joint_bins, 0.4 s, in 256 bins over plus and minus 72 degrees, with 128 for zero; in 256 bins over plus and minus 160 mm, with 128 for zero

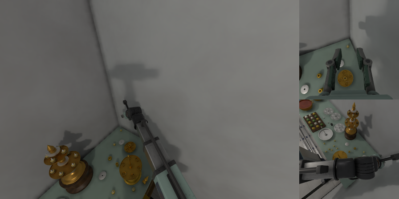R joints -58 99 97 97 13 -50 164, 451 713 342, 25 72 -64, 94 -33 0, 36. Torso joints 699. Base. Camera 32 217 908, 71 43 -56, 52 -85 0

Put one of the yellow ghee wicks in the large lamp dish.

128 128 128 128 128 128 128 96 128 149 128 128
